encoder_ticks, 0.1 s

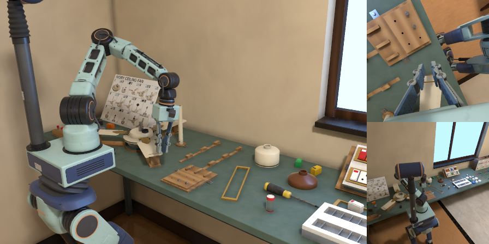R joints -38 52 -85 130 52 68 24, 303 -153 119, -15 4 -99, -96 22 16, 20. Torso joints 322. Base. Camera -651 -1167 689, 69 65 -31, 67 -74 -3
1615,2641,1079,3522,2644,2817,2316,20,322,0,0,2048

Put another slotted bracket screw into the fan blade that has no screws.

1741,2645,1105,3517,2685,2775,2278,20,321,0,0,2048
